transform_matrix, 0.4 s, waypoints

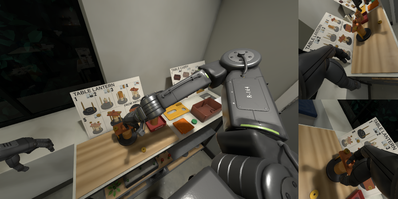R 402 -101 184, 0 0 -100, 81 59 0, 22, tips 12 15 104, 13 63 106, 6 37 62, -8 34 53, -18 33 49. L 440 234 206, -1 -1 -100, -52 85 0, 60, tips 13 -3 105, 20 -76 105, 5 -76 105, -9 -34 55, -18 -33 50. Base. Camera 128 -41 591, 67 -37 -64, -49 -87 0
right matrix: -0.589 0.808 0.004 0.402 0.808 0.589 -0.002 -0.101 -0.004 0.002 -1.000 0.184; gripper: 0.022; thumb: 0.012 0.015 0.104; index: 0.013 0.063 0.106; middle: 0.006 0.037 0.062; ring: -0.008 0.034 0.053; little: -0.018 0.033 0.049
left matrix: -0.852 -0.524 -0.005 0.440 -0.524 0.852 -0.006 0.234 0.008 -0.003 -1.000 0.206; gripper: 0.060; thumb: 0.013 -0.003 0.105; index: 0.020 -0.076 0.105; middle: 0.005 -0.076 0.105; ring: -0.009 -0.034 0.055; little: -0.018 -0.033 0.050
base: 0.000 0.000 0.000

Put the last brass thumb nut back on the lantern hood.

right matrix: -0.945 0.327 0.003 0.356 0.327 0.945 0.001 -0.135 -0.003 0.002 -1.000 0.097; index: 0.013 0.064 0.106; ring: -0.008 0.034 0.055; little: -0.018 0.033 0.050
left matrix: -0.851 -0.524 -0.006 0.439 -0.524 0.852 -0.005 0.234 0.007 -0.001 -1.000 0.206; gripper: 0.061; ring: -0.009 -0.034 0.054
